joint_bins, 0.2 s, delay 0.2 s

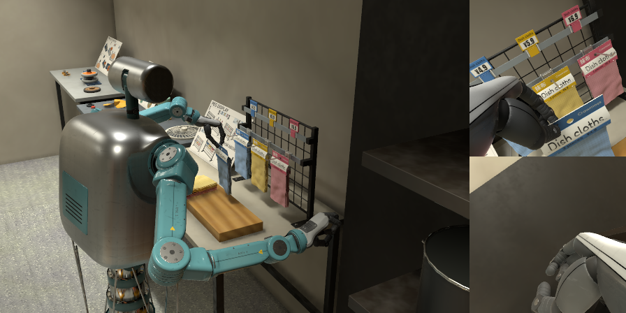R joints -49 40 50 116 22 7 38, 379 -565 262, 81 -14 -57, 56 -10 82, 6, tips 18 32 107, 18 62 108, 6 43 74. L joints 59 53 -43 113 59 -61 38, 552 188 279, 13 -33 -94, -95 25 -21, 0, tips 15 -40 123, 21 -53 125, 4 -53 125. Torso joints 295. Base. Camera -649 -1353 1005, 59 71 -37, 77 -64 0

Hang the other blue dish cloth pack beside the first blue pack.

128 128 128 128 128 128 128 15 128 128 128 128 128 128 128 128 128 144 121 128 85 147 113 96 0 128 128 128 128 128 128 128 128 128 128 128 128 128
